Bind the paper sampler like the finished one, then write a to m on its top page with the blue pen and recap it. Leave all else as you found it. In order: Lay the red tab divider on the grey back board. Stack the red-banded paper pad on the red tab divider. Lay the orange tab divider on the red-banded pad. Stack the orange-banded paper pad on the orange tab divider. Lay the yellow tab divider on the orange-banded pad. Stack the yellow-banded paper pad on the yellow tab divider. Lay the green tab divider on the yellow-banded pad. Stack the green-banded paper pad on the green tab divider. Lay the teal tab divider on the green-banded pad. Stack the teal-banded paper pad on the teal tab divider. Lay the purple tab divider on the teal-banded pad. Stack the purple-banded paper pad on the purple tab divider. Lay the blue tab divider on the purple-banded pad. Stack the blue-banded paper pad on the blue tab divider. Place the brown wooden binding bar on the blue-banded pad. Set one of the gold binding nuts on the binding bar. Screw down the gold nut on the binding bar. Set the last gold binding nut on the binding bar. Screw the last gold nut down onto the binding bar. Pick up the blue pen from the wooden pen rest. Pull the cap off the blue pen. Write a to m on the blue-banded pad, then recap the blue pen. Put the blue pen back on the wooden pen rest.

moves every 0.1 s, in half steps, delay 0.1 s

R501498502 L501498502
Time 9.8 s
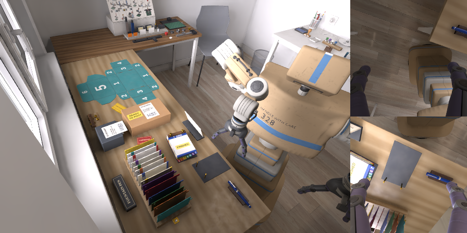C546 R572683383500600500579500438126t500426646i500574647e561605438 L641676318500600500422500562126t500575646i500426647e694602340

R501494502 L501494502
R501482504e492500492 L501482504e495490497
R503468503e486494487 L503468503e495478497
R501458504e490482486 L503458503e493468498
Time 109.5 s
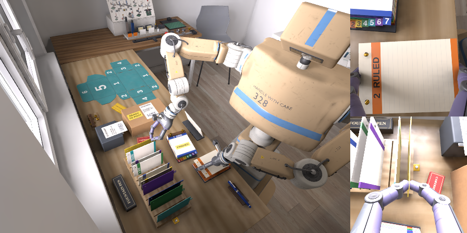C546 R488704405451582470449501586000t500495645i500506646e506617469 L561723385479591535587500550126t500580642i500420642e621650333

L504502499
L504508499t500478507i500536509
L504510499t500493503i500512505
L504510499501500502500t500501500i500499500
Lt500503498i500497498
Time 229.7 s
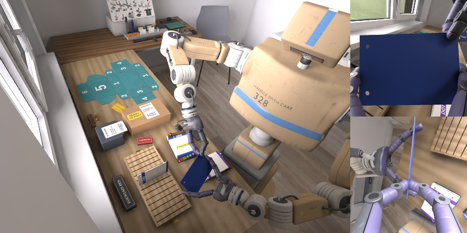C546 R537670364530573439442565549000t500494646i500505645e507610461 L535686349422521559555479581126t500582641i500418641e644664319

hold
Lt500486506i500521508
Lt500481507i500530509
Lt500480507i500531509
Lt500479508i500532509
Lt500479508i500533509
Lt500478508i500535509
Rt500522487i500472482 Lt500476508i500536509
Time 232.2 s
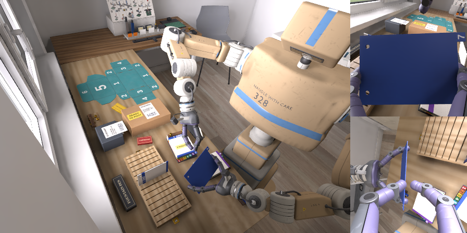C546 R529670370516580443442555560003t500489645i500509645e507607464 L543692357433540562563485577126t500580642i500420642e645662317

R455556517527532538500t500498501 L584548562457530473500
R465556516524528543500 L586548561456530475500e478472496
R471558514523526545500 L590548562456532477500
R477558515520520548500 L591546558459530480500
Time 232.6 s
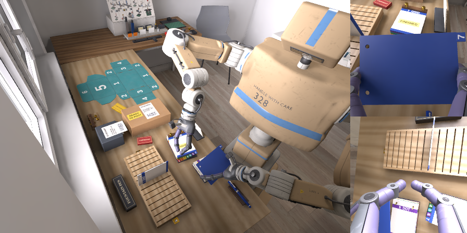C546 R518683374481589459446526580008t500488646i500512646e510603451 L562704370457571556577496564126t500580642i500420642e643657315

R479558514518514549500e545512388 L587544552462526484500
R483548507512506536500 L560540535472518489500
R485536498506502521500 L530534519486510496500
R491522498 L512520507
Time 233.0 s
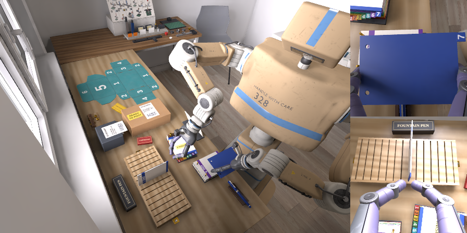C546 R512696376452583471449501586008t500488646i500512646e518607430 L577716379473586543586502551126t500580642i500420642e638657319

L503504503499502498500
R502498501
R502498501
L499496502
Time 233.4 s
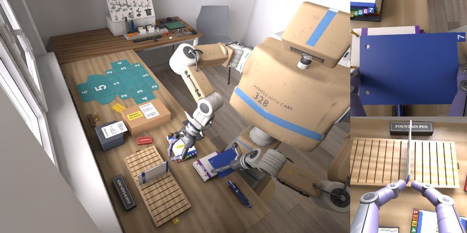C546 R511697376451582471449500586008t500488646i500512646e519608429 L578716380474587543587501550126t500580642i500420642e638657319

R496506499 L489496513496498499500
R489514497 L476496525491498496500
R482522495498500501500 L457498524490498494500
R478526494 L446500515493500496500
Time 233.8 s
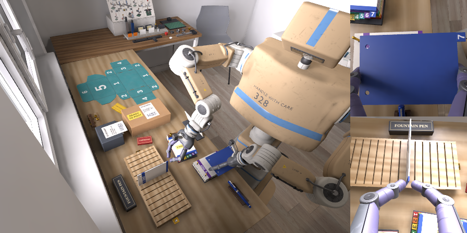C546 R510699375451582471449500586008t500488646i500512646e518609429 L574716383476589539586501551126t500580642i500420642e633656322

R484522494 L449502504495500497500
R492512494 L461506494
L477508492
Rt500505500i500495500 L490510494
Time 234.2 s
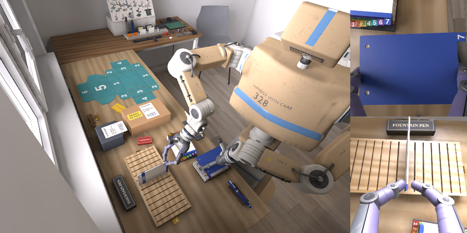C546 R506704373451582470449500586008t500487646i500512646e517614430 L563718383478591536586501551126t500580642i500420642e623651330

L498510499
Rt500505500i500495500 L502510499
R502496501501500502500t500499500i500495500 L502508501
Rt500508496i500489495 L502508499
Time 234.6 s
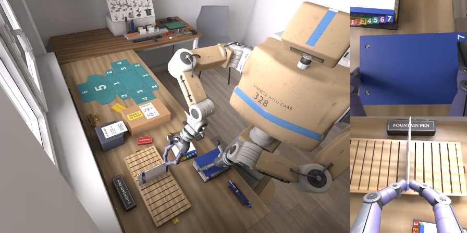C546 R506704373451582470449501586000t500490647i500508647e517613430 L562721383478590536586501551126t500580642i500420642e623652331

Rt500519489i500475484 L502510499
Rt500529482i500465473 L504510499
Rt500529482i500465473 L504504501498500501500
Ri500465474
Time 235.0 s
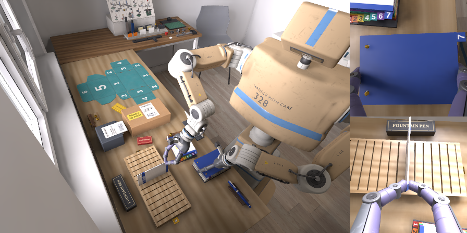C546 R506704373450582470449500586000t500492645i500504645e517614429 L562723382477591536586501551126t500580642i500420642e624654332

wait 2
Lt500486505i500524508
L502498499t500501500i500500501
Lt500502499i500498499
Lt500503498i500496497
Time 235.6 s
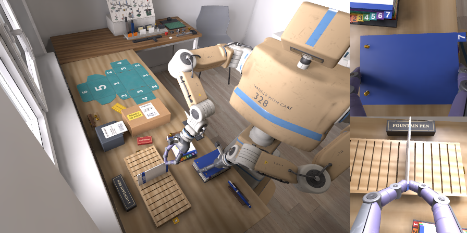C546 R506704373450582470449500586000t500492645i500504645e517614429 L562723382477591535586502551126t500581641i500419642e624654332

Lt500508493i500493494
Lt500509493i500491493
Lt500507496i500493496
R502494501 L502494501t500502500i500498500
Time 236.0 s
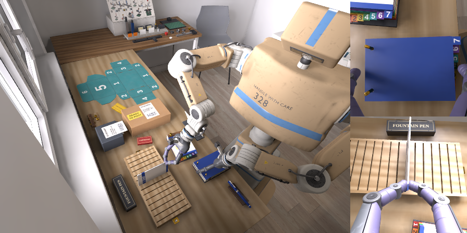C546 R506704373450582470449500586000t500492645i500504645e517614429 L562723382477591535586501551126t500589635i500412637e624654332

R502484501 L502478499i500501501
R505468503 L501460496502498501500
R510442506 L491446482512492505500t500499501
R512418505 L480440464524486510500
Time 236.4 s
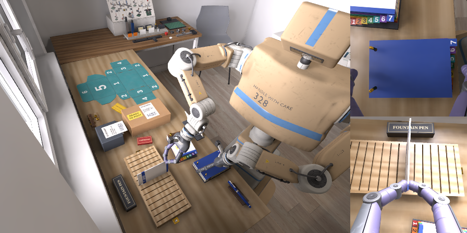C546 R506701374450582470449500586000t500492645i500505645e517612430 L562719382477590536586502552126t500591635i500410636e624652330

R518398505e516418512 L470442446534480518500
R525392508499500498500 L467448434539474522500
R537412498494494485500 L467446428542472526500e568522452
R548442487486484471500 L467444428543472527500
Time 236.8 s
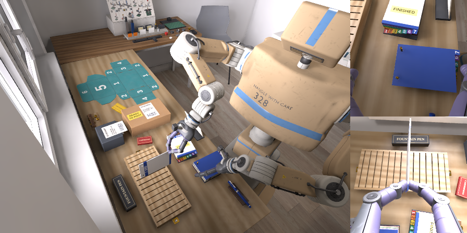C546 R510679375452582469448502585000t500492645i500505645e519594436 L554706370458574552576497565126t500591636i500410636e637655318

R559468473476476457500 L469444428541472528500
R570484468470470450500 L473442426540472530500
R574486469467466449500 L478440427538474531500
R574484473466468451500 L485442430536474532500
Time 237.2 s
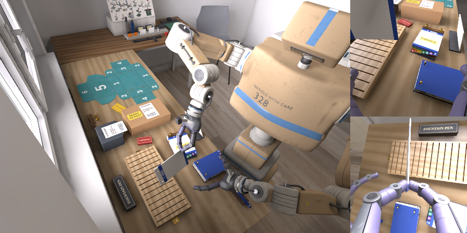C546 R523674370481585451440529574000t500492645i500505645e513597449 L548694356436549559564491576126t500591636i500410636e647659314

R565482480465472458500 L489448437531476529500
R549484488472478468500 L495462454522484521500
R528488494482488480500 L497478476512490513500
R510494497 L500492494
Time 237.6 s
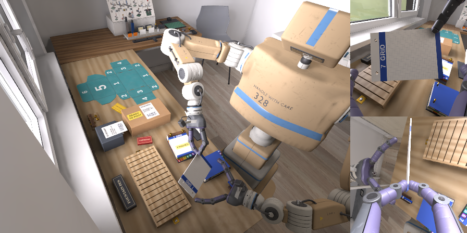C546 R537670365517573433441562552000t500492645i500505645e507609463 L545683342420523556553484583126t500591636i500410636e656665314

R504498499498498499500
hold
hold
hold
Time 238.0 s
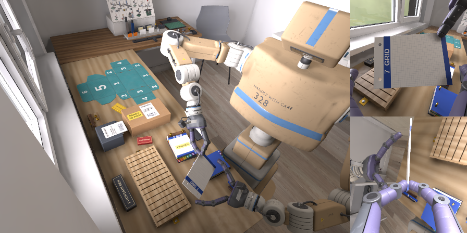C546 R538670364521570431442565548000t500492645i500505645e507611464 L544682341418520554552485584126t500591636i500410636e657666315

hold
hold
R504496499 L501496504
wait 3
L492502508501502498500
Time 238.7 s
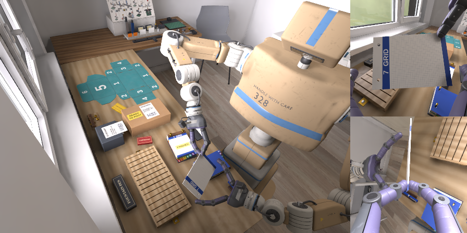C546 R538670364521570431442565548000t500492645i500505645e507611464 L544682342418520554552484584126t500591636i500410636e656666315

L482506517503502495500
L472506526502502493500
L469506529502502493500
L473506524
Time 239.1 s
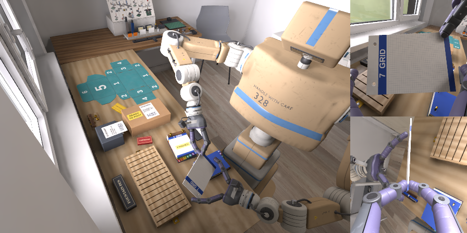C546 R538670364521570431442565548000t500492645i500505645e507611464 L540684345420521556553481583126t500591636i500410636e651665317

L481504516
hold
hold
L502496501
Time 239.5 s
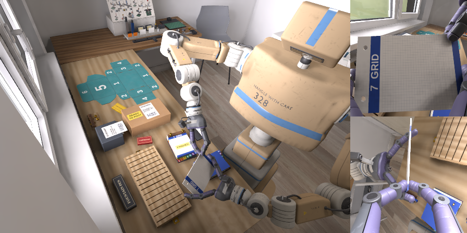C546 R538670364521570431442565548000t500492645i500505645e507611464 L535685348421522557553480582126t500591636i500410636e646665319

Lt500493505i500504504
Lt500487509i500510508
Lt500487509i500511508
Lt500499500i500504502
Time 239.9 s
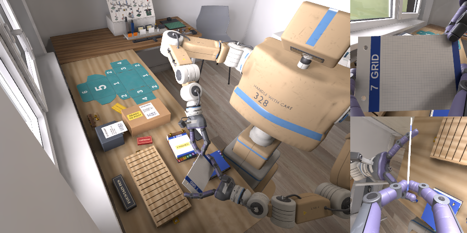C546 R538670364521570431442565548000t500492645i500505645e507611464 L535685349421522556553480582126t500585640i500413639e646665319

Lt500499500i500506502
Lt500496501i500510504
Lt500493503i500510504
Lt500491504i500512505
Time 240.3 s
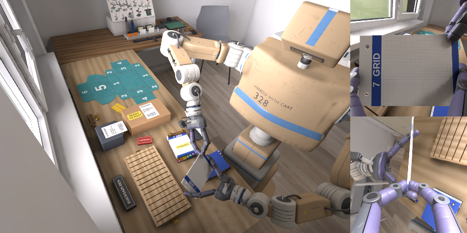C546 R538670364521570431442565548000t500492645i500505645e507611464 L535685348421522556553480583126t500583641i500416641e646665319

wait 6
L504498499
hold
hold
hold
Lt500484506i500523508
Lt500480507i500529509
Lt500480507i500530509
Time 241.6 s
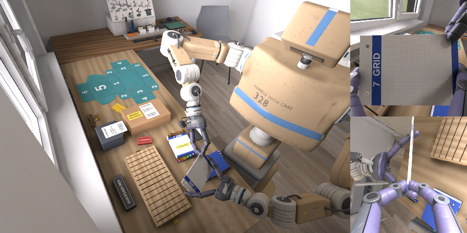C546 R538670364521570431442565548000t500492645i500505645e507611464 L535685348421522556553480582126t500581642i500418641e646665319

Lt500480507i500532509
Lt500479507i500533509
Lt500478507i500534509
Rt500521488i500472482 Lt500477507i500536509
Rt500508497i500490495 Lt500476507i500537509
Rt500499500i500501500 Lt500475508i500539510
Rt500497500i500503500
Rt500495500i500504500 L502496501t500473508i500542510
Rt500494499i500508500
Rt500495500 Lt500471508i500545509
